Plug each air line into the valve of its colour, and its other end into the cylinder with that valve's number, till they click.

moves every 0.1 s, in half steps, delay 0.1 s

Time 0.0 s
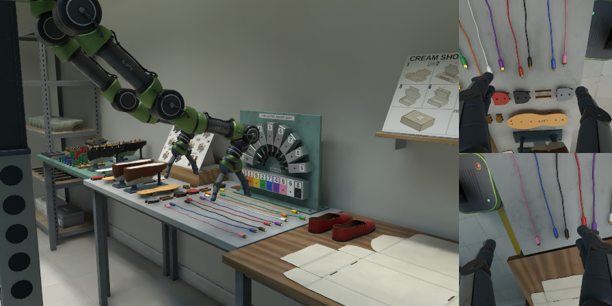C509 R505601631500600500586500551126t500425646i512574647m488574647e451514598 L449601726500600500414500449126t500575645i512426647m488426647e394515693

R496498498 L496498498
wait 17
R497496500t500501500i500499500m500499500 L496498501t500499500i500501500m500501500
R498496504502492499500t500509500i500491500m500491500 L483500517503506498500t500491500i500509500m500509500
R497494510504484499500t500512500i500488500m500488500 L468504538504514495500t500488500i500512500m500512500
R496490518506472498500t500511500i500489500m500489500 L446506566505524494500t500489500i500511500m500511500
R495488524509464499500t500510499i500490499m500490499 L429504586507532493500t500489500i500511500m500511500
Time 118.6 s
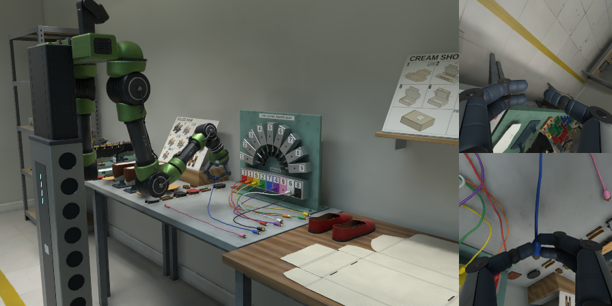C509 R491606716487597522401487499003t500491625i512510630m488512631e429593648 L277602818461588526416454529023t500520630i512481630m488481630e339596724

R600492495494550495500
R601496494495552496500
R603498495496552495500
R605502496496552495500
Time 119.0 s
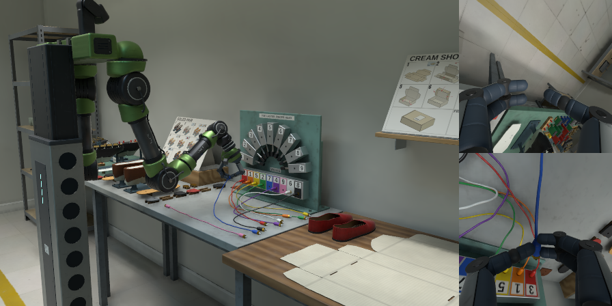C509 R507606715495598521404489527003t500491625i512510630m488512631e437590654 L277602818461588526416454529023t500520630i512481630m488481630e339596724

R608506496495550494500
R613512495494550495500t500517488i500483489m500482489
R616520497494550495500t500519485i500481487m500480487
R610534505495546496500t500521482i500479485m500478485
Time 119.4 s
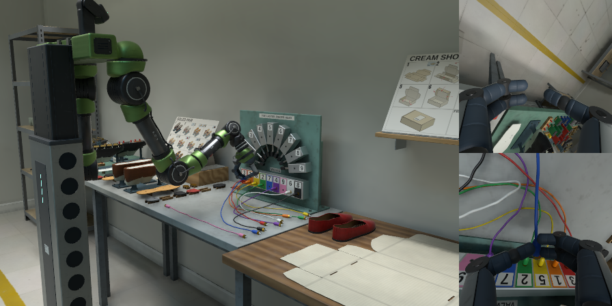C509 R525607715503598518416493553003t500491625i512510630m488512631e447585661 L277602818461588526416454529023t500520630i512481630m488481630e339596724

R600548512496538495500
R574552518498526497500
R548550519
R526536516
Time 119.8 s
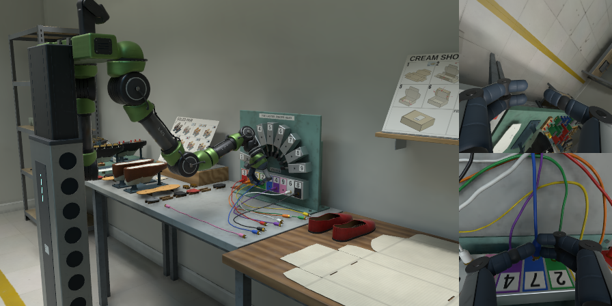C509 R540614717508599515428495569003t500491625i512510630m488512631e457578667 L277602818460588526416454529023t500520630i512481630m488481630e339596724

R513524511
R505512504502500499500t500520484i500480487m500479486
Rt500517487i500483489m500482488
Rt500515490i500485491m500484490
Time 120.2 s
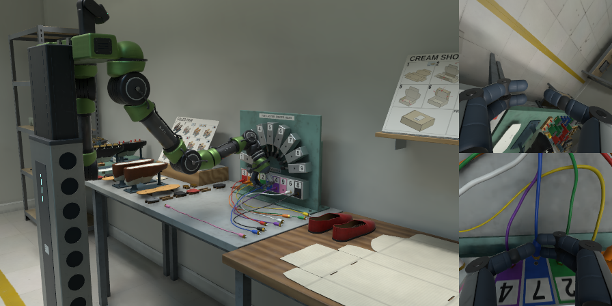C509 R542619719508599515429495570003t500491625i512510630m488512631e459575669 L276602818461588526416454529023t500520630i512481630m488481630e339596724

hold
R499498498
hold
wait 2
R499498498
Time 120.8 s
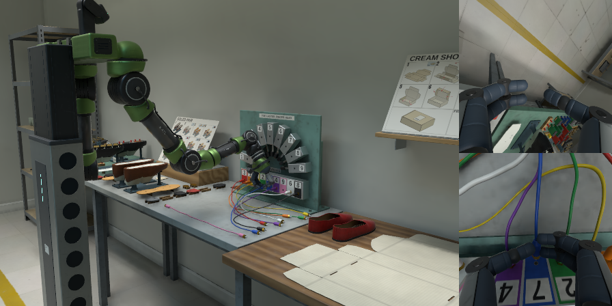C509 R543619719508598515429495570003t500491626i512510630m488512631e459575669 L277602818460588526416454529023t500520630i512481630m488481630e339596724

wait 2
R501498502497500502500
R504498502495500506500
R508498504
R509498506
R510500507498500501500
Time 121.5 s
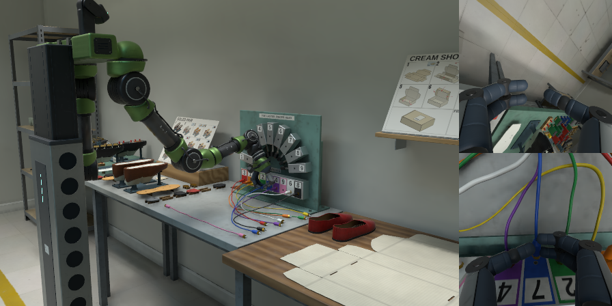C509 R543619720506599513429495570003t500491626i512510630m488512631e461573670 L277602818460588526416454529023t500520630i512481630m488481630e339596724

R511498509
R511500509
R511500509
R514500509
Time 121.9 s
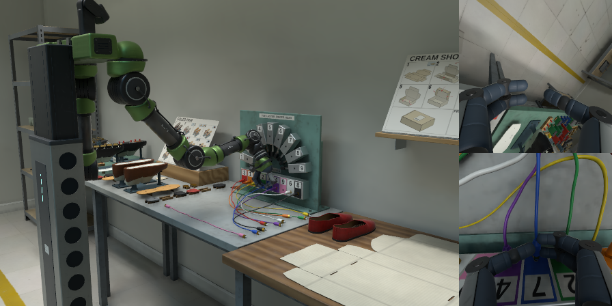C509 R545619721506599512429495570003t500491626i512510630m488512631e463571672 L277602818460588526416454529023t500520630i512481630m488481630e339596724

R517498513t500517487i500483488m500482488
R518498514t500519485i500481487m500480487
R519498516t500521482i500479485m500478485
hold
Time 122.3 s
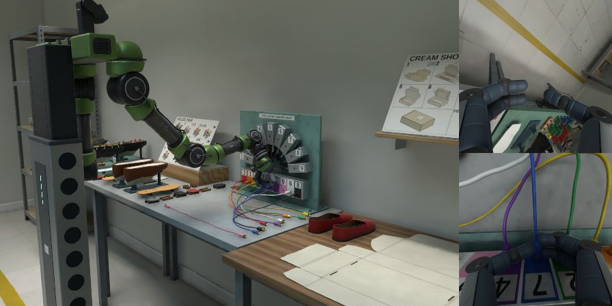C509 R546619722505599512429495570003t500491625i512510630m488512631e464569673 L276602817461588526416454529023t500520630i512481630m488481630e339596724

hold
hold
hold
R504498502
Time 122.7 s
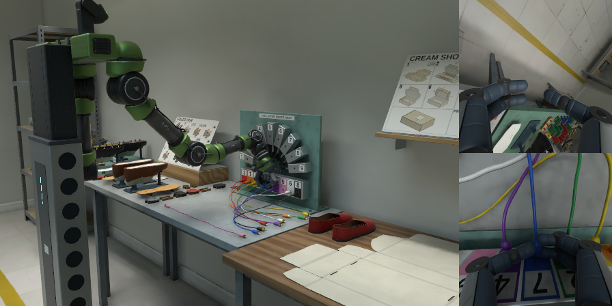C509 R547619723505599512429495570003t500491625i512510630m488512631e465568674 L276602817461588526416454529023t500520630i512481630m488481630e339596724

R499498498
R496498498
R496498498
R497498500
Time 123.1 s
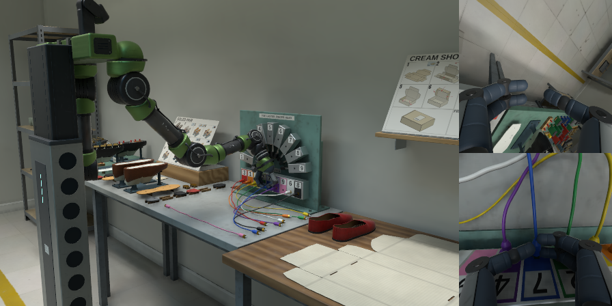C509 R547619723506599513429495570003t500491625i512510630m488512631e465569673 L277602818460588526416454529023t500520630i512481630m488481630e339596724

R500498500
hold
hold
hold
R500496500t500521483
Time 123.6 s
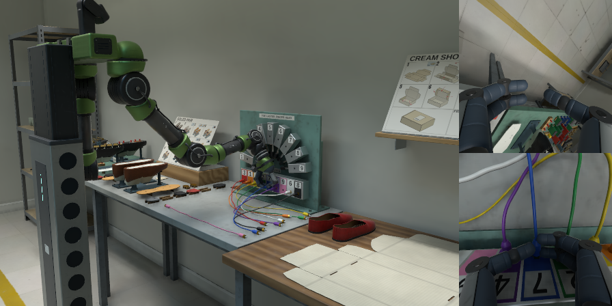C509 R547619723506599513429495570003t500491625i512510630m488512631e465569673 L276602818460588526416454529023t500520630i512481630m488481630e339596724

Rt500515489i500485490m500485489
R499494498t500501499i500498497m500497496
Rt500490504i500508500m500506500
R499492498t500488504i500509500m500508500
R499490498t500487505i500510501m500508501
R498480497t500494502i500505501m500504501
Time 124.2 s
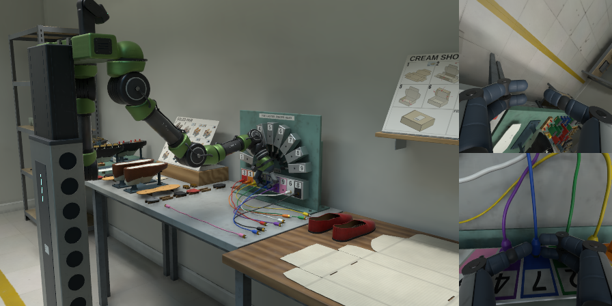C509 R547618723506599512429495570018t500482629i512517630m488517630e464569673 L276602818460588526416454529023t500520630i512481630m488481630e339596724

R494464492500498500500t500499500i500501500m500501500
R478452479501492502500
R455448466501486502500
R420460461504474502500t500501500
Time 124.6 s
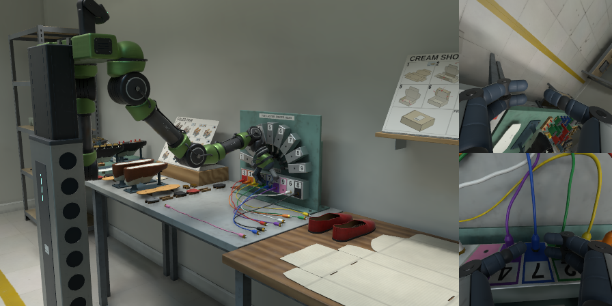C509 R546614722506599513428495569024t500479630i512520631m488520631e464570672 L277602818460588526416454529023t500520630i512481630m488481630e339596724

R390474463504464502500
R370492470505456504500
R362502476505452504500
R364508479506450505500
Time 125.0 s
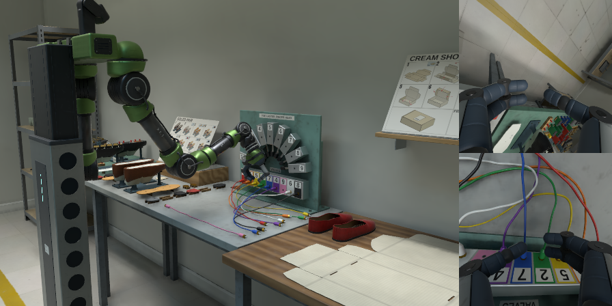C509 R531609717502599515417493556023t500480630i512520631m488520631e453581665 L277602817460588526416454529023t500520630i512481630m488481630e339596724

R368512481506450505500
R371514482506450505500
R372514483506450505500
R372514483506450505500
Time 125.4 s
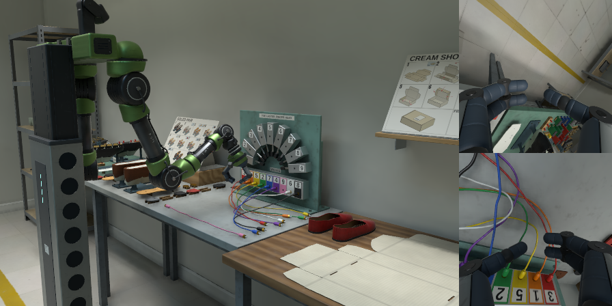C509 R510610714496598518406490531023t500480630i512520631m488520631e439590655 L276602818460588526416454529023t500520630i512481630m488481630e339596724

R372514483506450505500
R372516483506450505500
R372518483508450504500
R372520483508450504500
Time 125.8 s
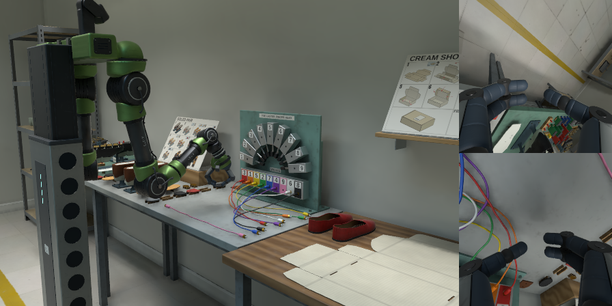C509 R489613712488597519401487504023t500480630i512520631m488520631e426594645 L276602818460588526416454529023t500520630i512481630m488481630e339596724

R371520482508450504500
R371520482506450505500
R370522483506450505500
R372522483506450505500
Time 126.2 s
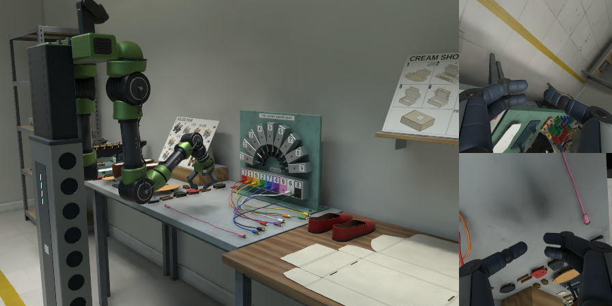C509 R469616710481596519404486476023t500480630i512520631m488520631e415596633 L276602818460588526416454529023t500520630i512481630m488481630e339596724

R372522483506450505500
R377522483508452504500
R385524484506454505500
R412532484505462504500
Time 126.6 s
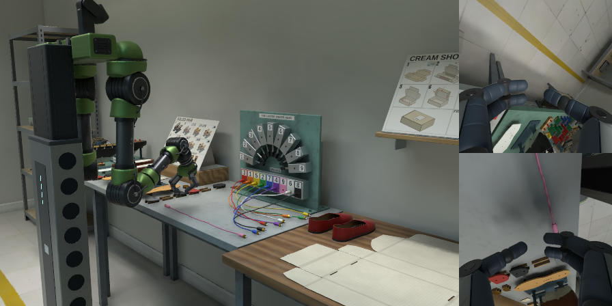C509 R448620707475596515414485451023t500480630i512520631m488520631e407595620 L276602818460588526416454529023t500520630i512481630m488481630e339596724

R443536486505470504500
R471534491
R491524494502490503500
R498512497501496502500
